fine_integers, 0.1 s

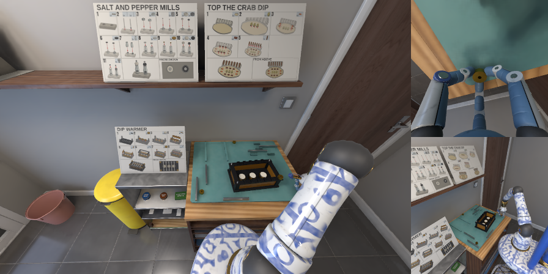R 395 -386 24, 0 -1 -100, 64 -77 1, 21, tips 0 -19 146, 16 9 146, -16 9 145. Base. Camera 25 149 755, 76 -1 -65, -2 -100 0
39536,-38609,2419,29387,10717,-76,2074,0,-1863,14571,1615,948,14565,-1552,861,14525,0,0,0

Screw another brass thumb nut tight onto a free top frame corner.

39547,-38569,3867,29383,10714,-72,570,0,-1088,14259,455,289,14000,-661,344,14088,16,6,5
